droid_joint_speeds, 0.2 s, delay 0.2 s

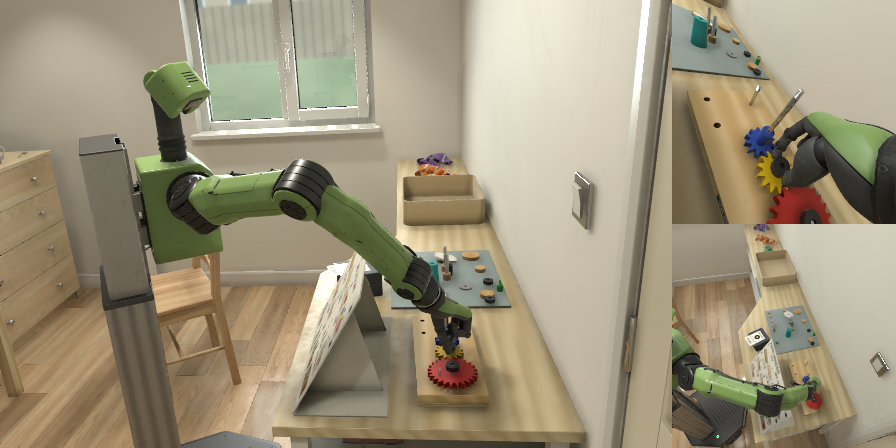R joints -51 119 87 8 115, 514 -480 67, 1 1 -100, 100 10 1, 1, tips 2 36 124, 30 60 125, 6 45 70, -10 42 62. Torso joints 620. Base. Camera -103 -1413 737, 35 88 -32, 92 -39 -6

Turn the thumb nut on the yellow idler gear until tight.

[0.00, 0.00, 0.00, 0.00, 0.00, 1.00, 0.012, 0.003, -0.009, -0.006, 0.003, -0.002, 0.000, 0.000, 0.000, 0.000, 0.000, 0.000, 0.000, 0.000, 0.000, 0.00]
